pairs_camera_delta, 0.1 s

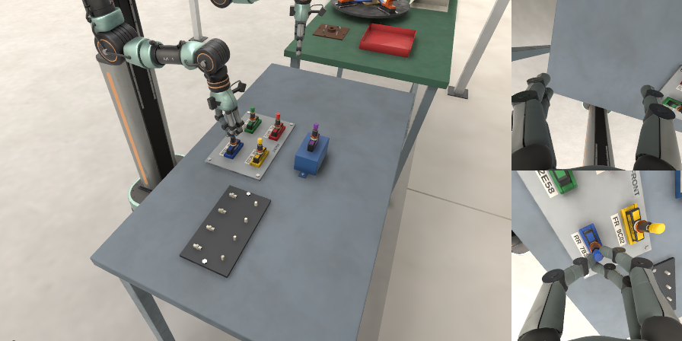R -76 -117 980, 14 74 66, 69 40 -60, 0, tips 0 -9 145, 12 12 147, -12 -2 142. L 161 -472 1215, 1 71 70, -12 70 -71, 126, tips 0 75 145, 12 -74 147, -12 -74 147. Base. Camera 1512, 0 -71 -70

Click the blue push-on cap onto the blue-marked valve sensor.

R: position x=-1 y=+0 z=+0 rotation rx=+0.0 ry=-0.1 rz=+0.0 thumb thumb_x=+0 thumb_y=-1 thumb_z=+0 index index_x=+0 index_y=+1 index_z=+0 middle middle_x=+0 middle_y=+1 middle_z=+0 | L: position x=+0 y=+0 z=+0 | base forward=+0 left=+0 turn_left=+0.0
